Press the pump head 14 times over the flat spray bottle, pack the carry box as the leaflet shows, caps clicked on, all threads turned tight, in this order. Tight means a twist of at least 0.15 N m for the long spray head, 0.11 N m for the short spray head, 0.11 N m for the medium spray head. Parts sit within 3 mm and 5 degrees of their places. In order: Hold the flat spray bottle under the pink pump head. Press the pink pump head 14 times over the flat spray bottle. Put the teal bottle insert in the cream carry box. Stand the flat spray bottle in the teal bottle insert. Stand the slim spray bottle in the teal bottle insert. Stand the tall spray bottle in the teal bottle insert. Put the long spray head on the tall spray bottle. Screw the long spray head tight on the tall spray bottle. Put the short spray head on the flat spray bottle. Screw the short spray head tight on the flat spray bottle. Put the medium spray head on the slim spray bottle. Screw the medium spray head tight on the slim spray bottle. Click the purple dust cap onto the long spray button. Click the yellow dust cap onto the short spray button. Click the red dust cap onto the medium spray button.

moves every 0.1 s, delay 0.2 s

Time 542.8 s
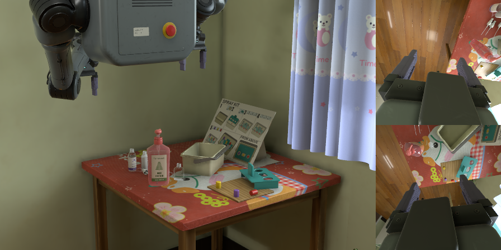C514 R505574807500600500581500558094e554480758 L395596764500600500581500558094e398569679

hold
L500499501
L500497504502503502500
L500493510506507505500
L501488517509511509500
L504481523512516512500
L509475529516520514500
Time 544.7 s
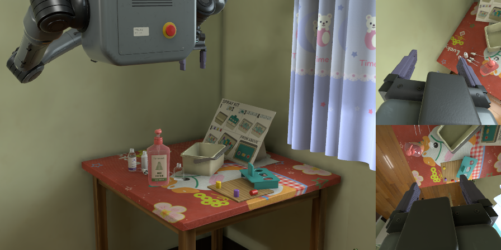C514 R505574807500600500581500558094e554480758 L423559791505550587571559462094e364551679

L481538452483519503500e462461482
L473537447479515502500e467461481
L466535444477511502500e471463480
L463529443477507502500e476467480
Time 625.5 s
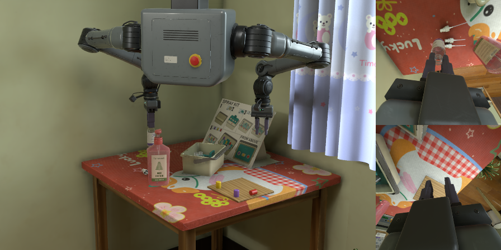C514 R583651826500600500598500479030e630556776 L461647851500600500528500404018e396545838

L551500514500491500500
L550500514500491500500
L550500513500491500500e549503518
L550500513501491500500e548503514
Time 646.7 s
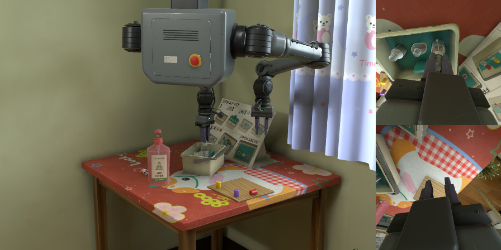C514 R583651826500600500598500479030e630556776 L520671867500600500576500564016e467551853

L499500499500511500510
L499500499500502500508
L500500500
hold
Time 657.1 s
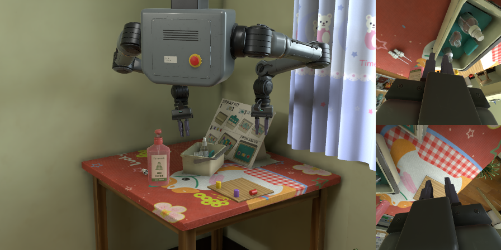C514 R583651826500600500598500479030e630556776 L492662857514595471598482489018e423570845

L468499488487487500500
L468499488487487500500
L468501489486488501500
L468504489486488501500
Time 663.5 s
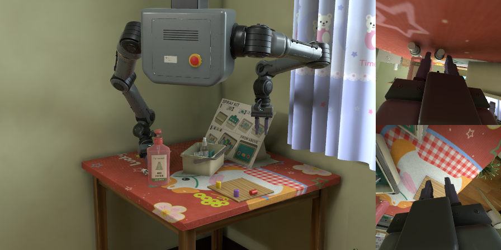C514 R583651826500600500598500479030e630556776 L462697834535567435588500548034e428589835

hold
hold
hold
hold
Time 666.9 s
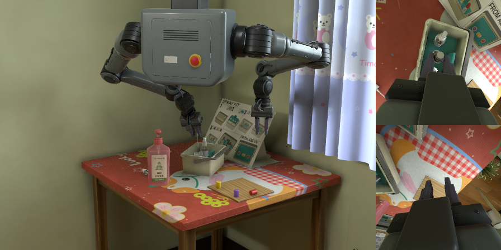C514 R583651826500600500598500479030e630556776 L512658851525579556594493468022e420579839

L504504502504501502500
L502502500502501501500
L501501500
hold
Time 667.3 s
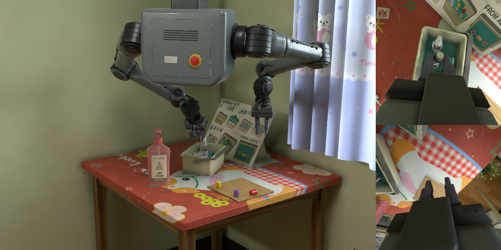C514 R583651826500600500598500479030e630556776 L515661853523575562594500466022e426578843

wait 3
L500500500
hold
hold
L500518499
L499535499500500499500
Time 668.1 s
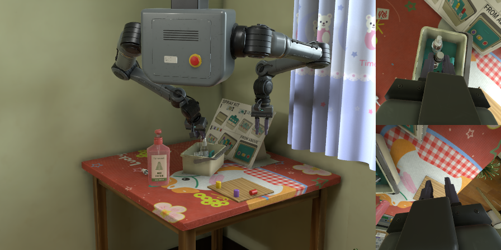C514 R583651826500600500598500479030e630556776 L515661853523575563594501465022e427577843

L499536499499500495500
L499529500497500491500
L498521501497500491500
L498514500497500494510
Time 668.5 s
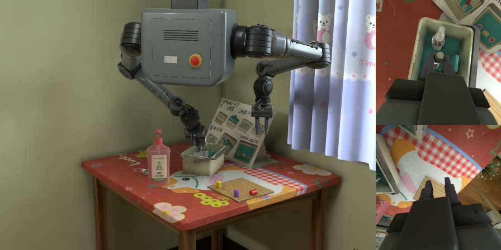C514 R583651826500600500598500479030e630556776 L515674852526574562594496465022e436575846

L499507500498500497504
hold
L501500500e499502499
L502500499e497504497
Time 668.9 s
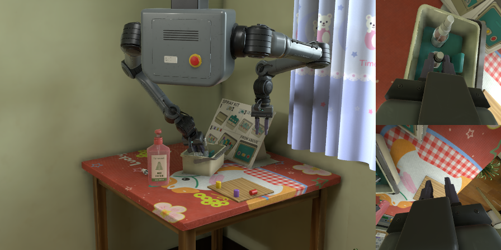C514 R583651826500600500598500479030e630556776 L514679852532574559593487466022e437575846

L502500499e496506496
L502500499501500501500e497506496
L501501499503500507500
L501501500504500512510
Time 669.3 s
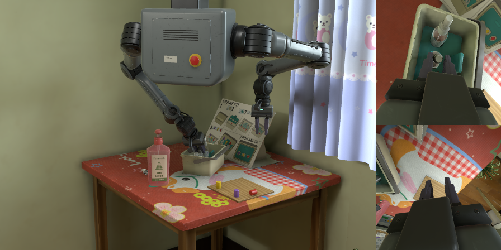C514 R583651826500600500598500479030e630556776 L515679852532574560593487466026e436578845

L501500500497501511500
L500498500489501508500
L498498502486500506500
L499498502485500506500
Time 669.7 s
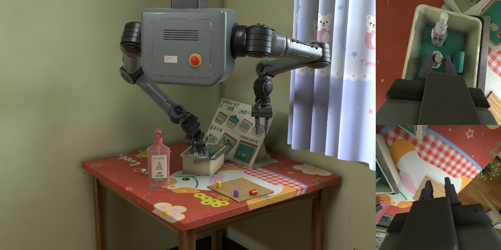C514 R583651826500600500598500479030e630556776 L515679852522579558594500465026e431585840

L500498501485500506500
L500498501485500506500e511512494
L500499501484499506500
L500499501484499506500
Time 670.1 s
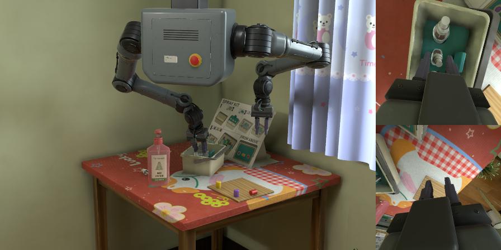C514 R583651826500600500598500479030e630556776 L515678852514591539594500465036e430592834

L500500499485500506500
L500500500485500506500
L500499500487500505500
L501498500489500504500e520491509
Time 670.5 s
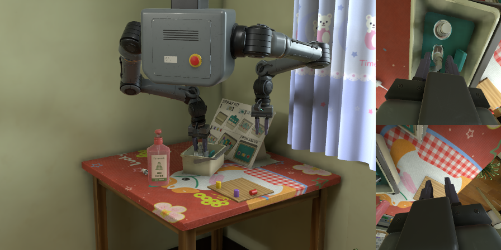C514 R583651826500600500598500479030e630556776 L514678852506598516594500465036e439593835

L500499499492500503500
L500499500495500502500e510491507
hold
L501500501e504494505
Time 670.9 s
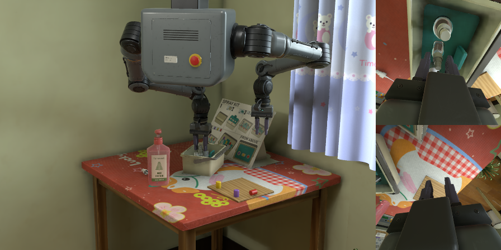C514 R583651826500600500598500479030e630556776 L515678853501600503594500465036e444590837

L500501500
hold
hold
hold
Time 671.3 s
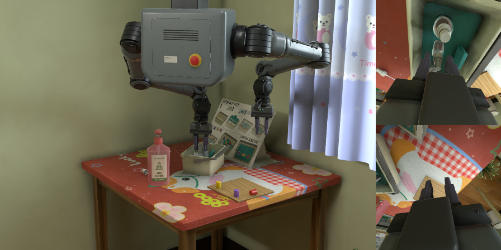C514 R583651826500600500598500479030e630556776 L515678853500600500594500465036e446588839

L500501500499500501490
L500502499499500501464
L500501499500500500500
hold
hold
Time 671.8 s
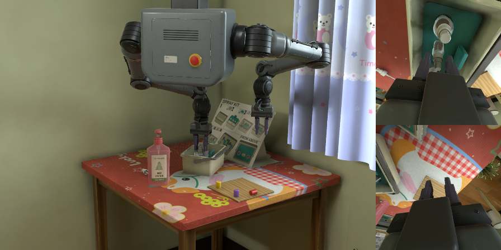C514 R583651826500600500598500479030e630556776 L515678852499600500594500465036e446588839

hold
hold
hold
L500502500
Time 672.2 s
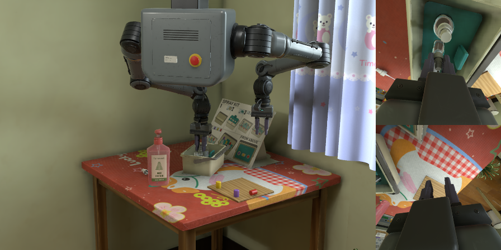C514 R583651826500600500598500479030e630556776 L514678852500600500594500465022e446588839

L499504499500504500500
L499504499500522500500
L499503499500542500500
L499503499500551500500
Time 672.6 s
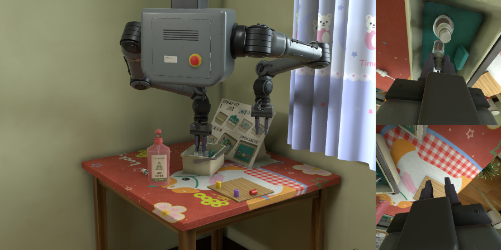C514 R583651826500600500598500479030e630556776 L514679852500600500591500459022e446587840

L499503499500553500500
L500502499499553500500e504486509
L500502499499553500500
L500502499500553500500
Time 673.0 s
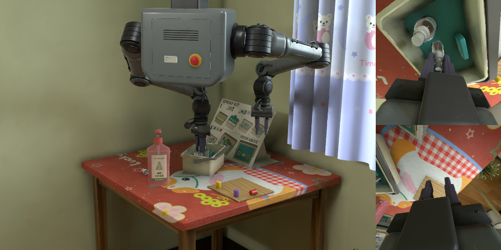C514 R583651826500600500598500479030e630556776 L514679852500600500538500408022e447583843

L500502498500553500500
L500501498500553500500
L500501499500552499500e505485508
L500501499500552499500
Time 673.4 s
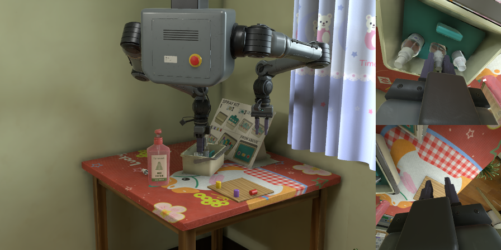C514 R583651826500600500598500479030e630556776 L514679852499600500460500408022e449577846

L500500500500552500500
L500500500500552500500
L500500500499552500500
L500500500499552500500
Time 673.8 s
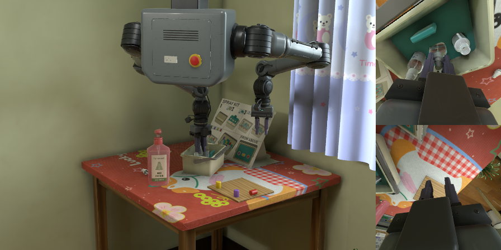C514 R583651826500600500598500479030e630556776 L514680852500600500410500456022e451573848

L500500500500552500500e510484505
L500501499500552500500
L500501499500552500500
L499501500499552500500
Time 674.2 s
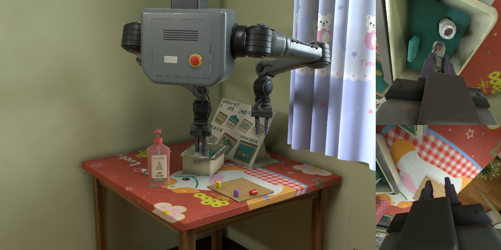C514 R583651826500600500598500479030e630556776 L514680852500600500406500533022e455566850

L499501500499552500500e508490502
L499501500500552500500e504496501
L499501500500552500500e501500500
L499501500500552500500e500501500
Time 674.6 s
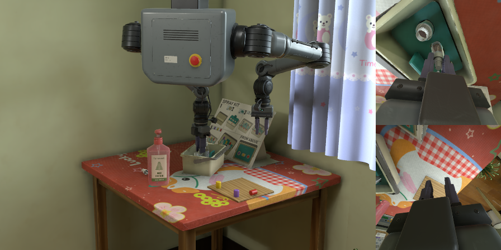C514 R583651826500600500598500479030e630556776 L515680852500600500467500594022e459560852

L499501500500552500500e499504499
L500501500500552500500e501499500
L500501500500552500500e503498500
L500501500500552500500
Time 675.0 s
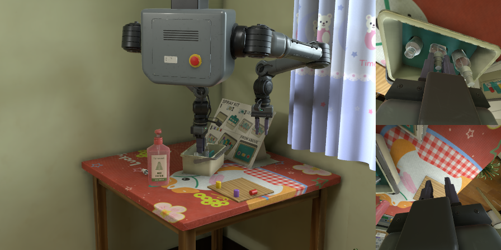C514 R583651826500600500598500479030e630556776 L514680852500600500545500590022e459560852

L500501500500548500500
L500499501500530501500
L501497501500510501500
L501497501500502500500
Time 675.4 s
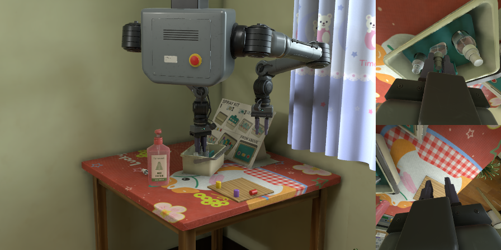C514 R583651826500600500598500479030e630556776 L514680852500600500591500542022e462557852

hold
hold
hold
L500499500500500500510
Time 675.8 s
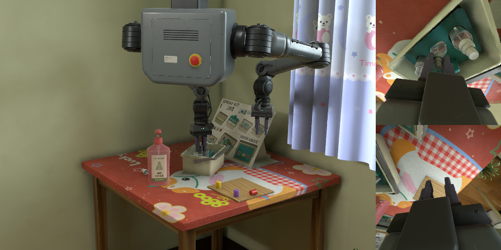C514 R583651826500600500598500479030e630556776 L515679852500600499594501533022e463556852

hold
L500500501500497500500
L500500500500481500500
L500500500501463500500
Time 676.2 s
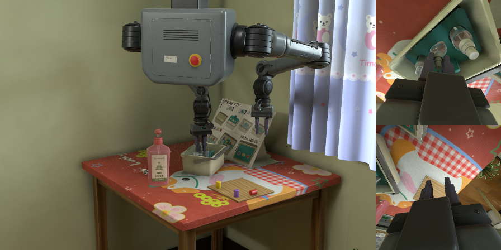C514 R583651826500600500598500479030e630556776 L515679852500600499594500534023e463556852

L500500500501455500492
L500501500500453500500
L500500500500453500500
L500500500500453500500
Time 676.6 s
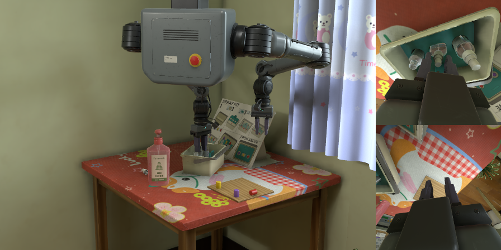C514 R583651826500600500598500479030e630556776 L515679852500600500562500578032e458562852

L500500500500453500500
L500501500500452500500
L500500500500453500500
L500500500500453500500
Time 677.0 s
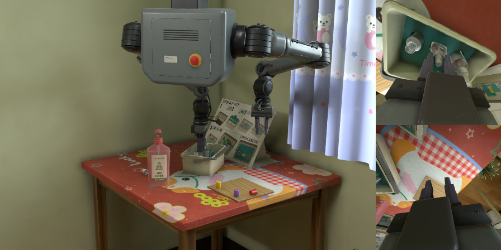C514 R583651826500600500598500479030e630556776 L515679852500600500495500600024e454568850

L500500500500452501500
L500500499500455501500
L500500500500471500500
hold
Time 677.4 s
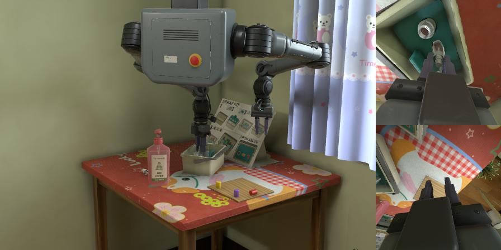C514 R583651826500600500598500479030e630556776 L515679852499600499430500571024e451574848

hold
L501500500501500500476
hold
hold
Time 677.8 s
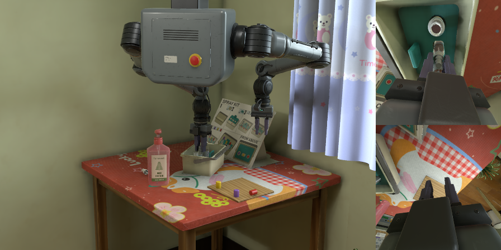C514 R583651826500600500598500479030e630556776 L514679852500600499419500558024e450574847

hold
hold
L499502499
L499504499499502500500
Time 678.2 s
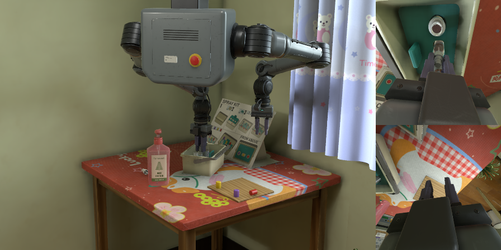C514 R583651826500600500598500479030e630556776 L515679852500600500418500558021e450574847

L499505498499517500500
L499505498500535500500
L499505498500544500500
L500505498500546500500
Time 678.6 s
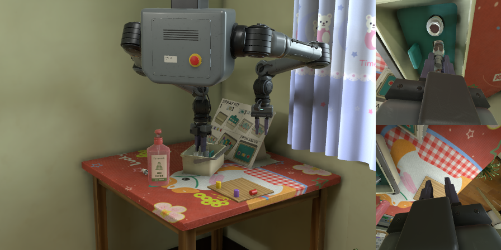C514 R583651826500600500598500479030e630556776 L514679853500600500425500566021e451574848

L500505498500546500500
L499505498500545500500
L499505498500546500500e511487504
L499505498500544500500
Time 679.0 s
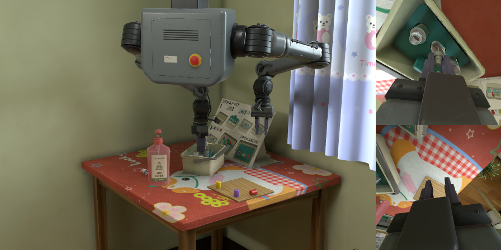C514 R583651826500600500598500479030e630556776 L515679852500600500483500598021e453569850

L498508497500529500500
L498511496
L497514495
L496517494499503501500
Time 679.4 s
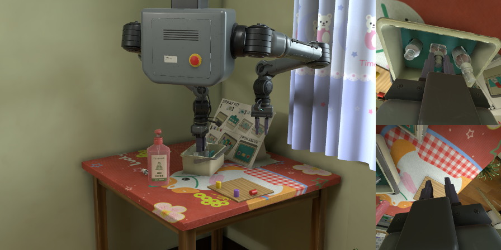C514 R583651826500600500598500479030e630556776 L514679852500600500541500591021e457563851

L496518494499521501500
L496518493499541500500
L496518493500550500500
L496518494500550500500
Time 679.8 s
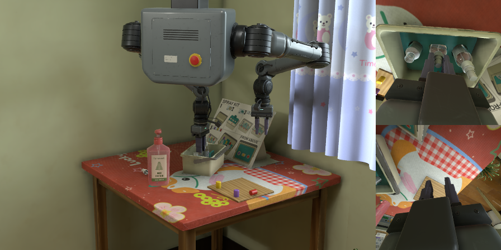C514 R583651827500600501598500479030e630556776 L514680852500600500560500580021e459561852

L496517494499533501500
L496517494499513501500
hold
hold
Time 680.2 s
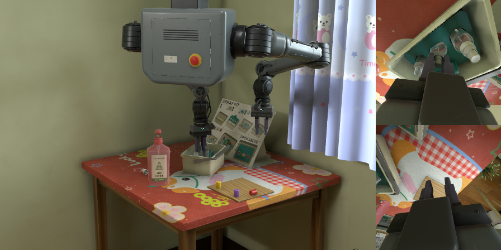C514 R583651826500600500598500479030e630556776 L514680852500600500594500535021e463556852

hold
L496517494499506500500
L496517494499511500500
L496517494500508501500
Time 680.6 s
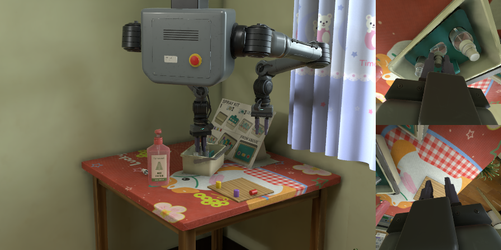C514 R583651826500600500598500479030e630556776 L514680852500600500595500532021e463556852

L496517494500503501500
L496517494
hold
hold
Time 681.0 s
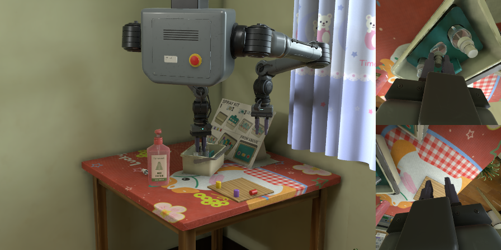C514 R583651826500600500598500479030e630556776 L514680852500600501597500524021e464555852

L496517494499506501500
L496517494499511501500
L496517494499508500500
hold
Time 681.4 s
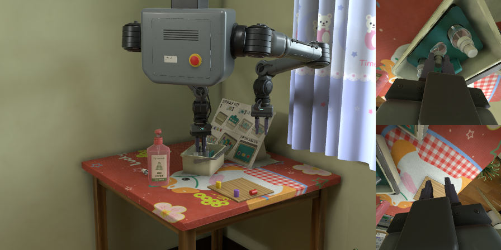C514 R583651826500600500598500479030e630556776 L514680852500600500598500518021e464555852

hold
hold
L496517493499506501500
L496517493499511501500e511504497
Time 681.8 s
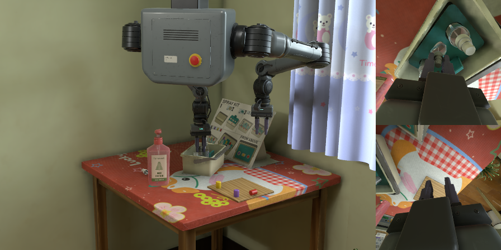C514 R583651826500600500598500479030e630556776 L514680852500600500599500513021e464555852

L496517494499508501500e511504497
Le506508497
hold
hold
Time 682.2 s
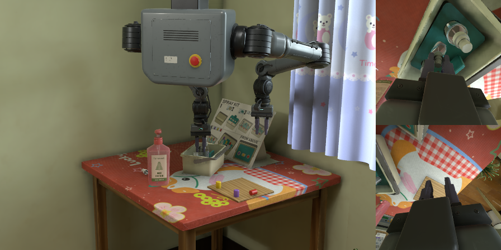C514 R583651827500600501598500479030e630556776 L514680852500600500600500503021e467552852

hold
hold
hold
hold
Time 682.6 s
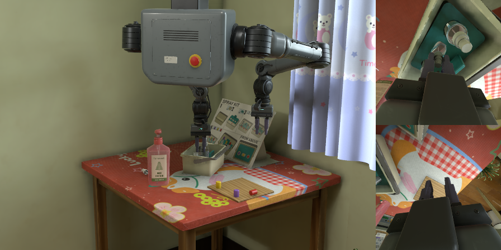C514 R583651826500600501598500479030e630556776 L514680852500600500600500503021e467552852

hold
hold
hold
hold
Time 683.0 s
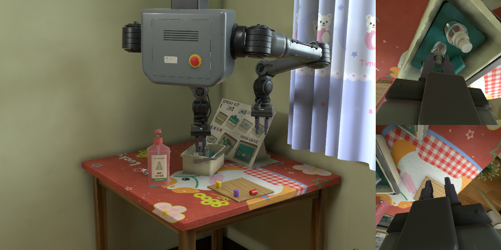C514 R583651826500600500598500479030e630556776 L514680852500600500600500503021e467552852

hold
hold
hold
hold
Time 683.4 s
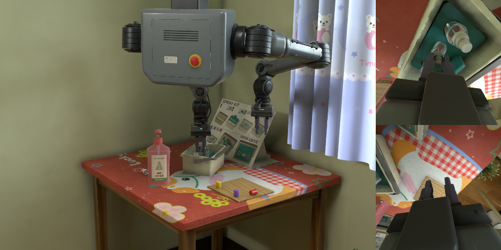C514 R583651826500600500598500479030e630556776 L514680852500600500600500503021e467552852

hold
hold
hold
hold
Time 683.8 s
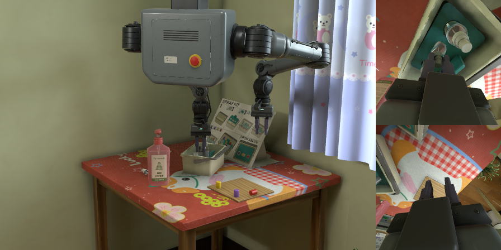C514 R583651826500600500598500479030e630556776 L514680852500600500600500503021e467552852

hold
hold
hold
hold
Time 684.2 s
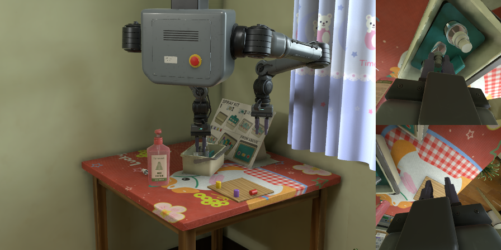C514 R583651826500600500598500479030e630556776 L514680852500600500600500503021e467552852

hold
hold
hold
hold
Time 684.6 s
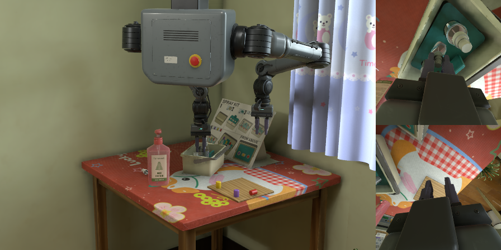C514 R583651826500600501598500479030e630556776 L514680852500600500600500503021e467552852

hold
hold
hold
hold
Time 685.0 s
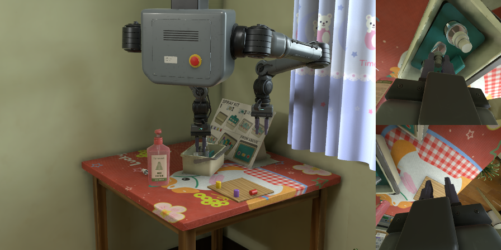C514 R583651826500600500598500479030e630556776 L514680852500600500600500503021e467552852

hold
hold
hold
hold
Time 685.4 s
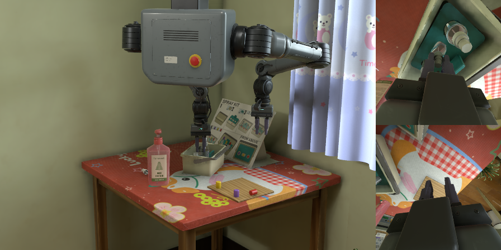C514 R583651826500600501598500479030e630556776 L514680852500600500600500503021e467552852

hold
hold
hold
hold
